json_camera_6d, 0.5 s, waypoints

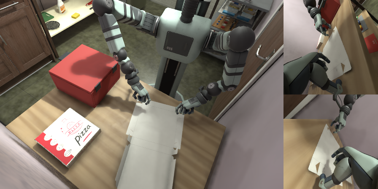R -4 38 927, -11 79 60, 82 41 -39, 39, tips 13 4 96, 12 74 97, 5 36 62, -8 34 56. L 222 103 907, -19 79 58, 96 3 27, 38, tips 13 -4 96, 13 -74 97, 5 -37 62, -8 -34 55. Base. Camera 800, 8 -58 -81
{"right": {"position": [-0.004, 0.038, 0.927], "rotation": [0.559, -0.453, 0.694, 0.822, 0.412, -0.393], "gripper": 0.039, "thumb": [0.013, 0.004, 0.096], "index": [0.012, 0.074, 0.097], "middle": [0.005, 0.036, 0.062], "ring": [-0.008, 0.034, 0.056]}, "left": {"position": [0.222, 0.103, 0.907], "rotation": [-0.195, -0.608, 0.770, 0.962, 0.033, 0.270], "gripper": 0.038, "thumb": [0.013, -0.004, 0.096], "index": [0.013, -0.074, 0.097], "middle": [0.005, -0.037, 0.062], "ring": [-0.008, -0.034, 0.055]}, "base": [0.000, 0.000, 0.000]}

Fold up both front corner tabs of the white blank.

{"right": {"position": [-0.005, 0.039, 0.953], "rotation": [0.548, -0.466, 0.695, 0.831, 0.401, -0.386], "gripper": 0.039, "thumb": [0.013, 0.004, 0.096], "index": [0.013, 0.075, 0.096], "middle": [0.005, 0.036, 0.062], "ring": [-0.008, 0.034, 0.056]}, "left": {"position": [0.218, 0.097, 0.936], "rotation": [-0.212, -0.612, 0.762, 0.959, 0.021, 0.283], "gripper": 0.039, "thumb": [0.013, -0.004, 0.096], "index": [0.013, -0.074, 0.097], "middle": [0.005, -0.037, 0.062], "ring": [-0.008, -0.034, 0.056]}, "base": [0.000, 0.000, 0.000]}
